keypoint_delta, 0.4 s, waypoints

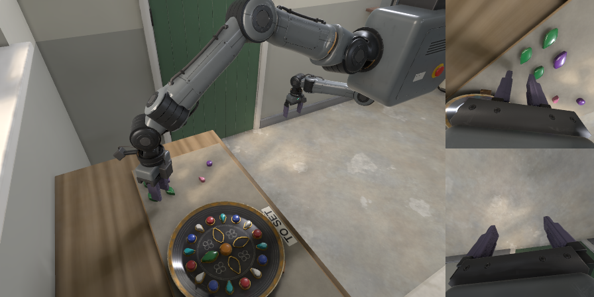R 420 833 1354, 0 100 0, -88 0 -47, 94. L -182 564 493, 0 100 0, 34 0 94, 31. Base. Camera 1410, 0 64 77, 100 1 0

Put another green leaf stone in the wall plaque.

R500500500500500500500500500 L445508564514501495486501510 B500500500
